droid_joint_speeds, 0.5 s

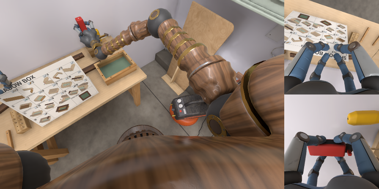R joints 1 87 -124 73 -19 -60 -2, 947 199 237, 94 34 4, -22 69 -69, 48, tips 0 -37 177, 29 -8 175, -9 31 174, -36 4 177. L joints 95 106 -83 122 107 -88 19, 474 520 338, 0 0 -100, -99 15 0, 28, tips 0 23 179, 23 0 178, 0 -24 179, -24 0 179. Torso joints 323. Base. Camera 96 -11 745, 40 -11 -91, -26 -97 0

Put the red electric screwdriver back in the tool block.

[-0.01, -0.07, -0.02, -0.07, -0.13, 0.01, 0.05, 0.83, 0.000, 0.000, 0.000, -0.001, -0.003, -0.001, 0.000, 0.000, 0.000, 0.000, 0.000, 0.000, 0.00, 0.00, 0.00, 0.00, 0.00, 0.00, 0.00, 0.86, 0.000, 0.000, 0.000, 0.000, 0.000, 0.000, 0.000, 0.000, 0.000, 0.000, 0.000, 0.000, 0.002, 0.000, 0.000, 0.000]
